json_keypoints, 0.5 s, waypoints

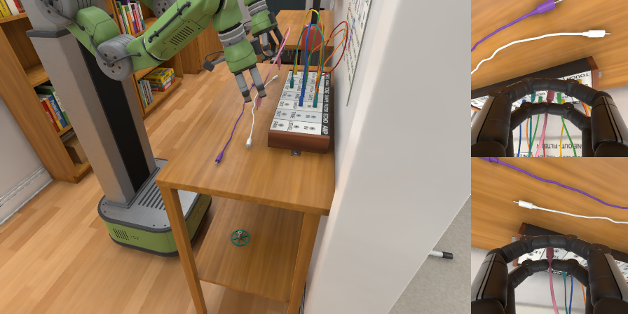R 543 -167 869, 31 8 -95, -37 93 -4, 0, tips 19 -5 131, 18 4 131, -18 9 131, -18 -8 131. L 541 133 871, 40 -18 -90, 39 92 -1, 0, tips 18 5 131, 18 -4 132, -18 -9 130, -18 4 129. Base. Camera 687 -801 1183, -25 75 -61, 96 28 -4
{"right": {"points": [505.4, -176.6, 982.7, 546.7, -176.0, 869.6, 539.4, -157.4, 868.8], "thumb": [19.1, -4.8, 130.6], "index": [18.4, 4.3, 131.4], "middle": [-18.4, 9.3, 130.7], "ring": [-18.4, -8.5, 130.7]}, "left": {"points": [492.8, 154.1, 978.9, 545.0, 141.8, 871.1, 537.2, 123.3, 871.3], "thumb": [18.4, 4.6, 131.0], "index": [18.4, -4.4, 131.8], "middle": [-18.4, -9.3, 130.4], "ring": [-18.4, 3.7, 129.3]}, "base": [0.0, 0.0, 0.000]}

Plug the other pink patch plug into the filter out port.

{"right": {"points": [507.8, -145.4, 980.8, 563.9, -150.3, 874.4, 561.0, -130.6, 873.8], "thumb": [18.7, 14.5, 114.5], "index": [18.4, -25.0, 105.1], "middle": [-18.4, -17.8, 108.0], "ring": [-18.4, 19.1, 108.0]}, "left": {"points": [487.3, 145.7, 970.7, 563.4, 134.5, 878.0, 559.7, 114.9, 879.5], "thumb": [18.4, -1.0, 127.2], "index": [18.4, 7.0, 125.5], "middle": [-18.4, -3.3, 126.5], "ring": [-18.4, -1.6, 126.3]}, "base": [0.2, 0.1, 0.000]}
